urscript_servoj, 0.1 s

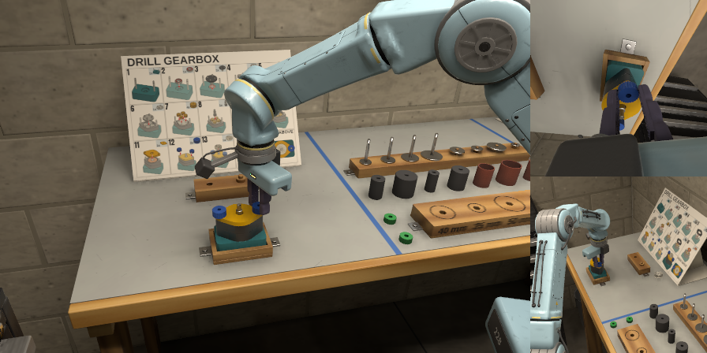R joints 3 39 -16 83 -8 69 95, 627 -121 98, 0 0 -100, -71 70 0, 24. Torso joints 472. Base. Camera 506 486 506, 15 -85 -50, -98 -18 1
servoj([0.0461, 0.6879, -0.2707, 1.4470, -0.1314, 1.2101, 1.6514])
rq_move(172)
set_torso([0.472])
set_base([0.000, 0.000, 0.0000])

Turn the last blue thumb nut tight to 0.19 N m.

servoj([-0.0012, 0.6941, -0.3570, 1.4555, -0.0710, 1.2163, 1.8932])
rq_move(255)
set_base([0.000, 0.000, -0.0001])
